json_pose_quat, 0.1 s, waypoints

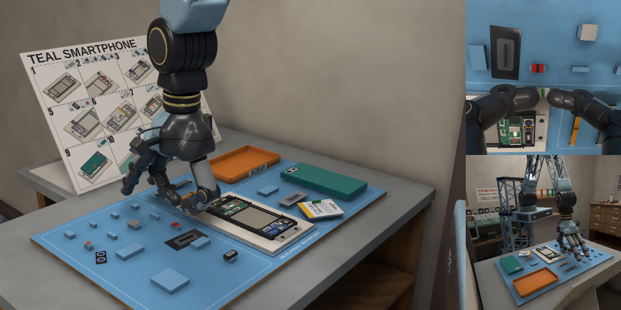R 584 -276 904, 5 -2 -100, 93 -36 6, 7, tips 0 -17 158, 30 111 168, 0 14 160, -30 111 167. Camera 226 430 1308, 33 -87 -37, -94 -35 0
{"arm": {"position": [0.584, -0.276, 0.904], "rotation": [0.022, 0.825, 0.564, 0.018], "gripper": 0.007, "thumb": [0.000, -0.017, 0.158], "index": [0.030, 0.111, 0.168], "middle": [0.000, 0.014, 0.160], "ring": [-0.030, 0.111, 0.167]}}

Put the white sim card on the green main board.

{"arm": {"position": [0.525, -0.335, 0.900], "rotation": [0.037, 0.824, 0.565, 0.023], "gripper": 0.001, "thumb": [0.000, -0.014, 0.157], "index": [0.030, 0.110, 0.168], "middle": [0.000, 0.010, 0.159]}}
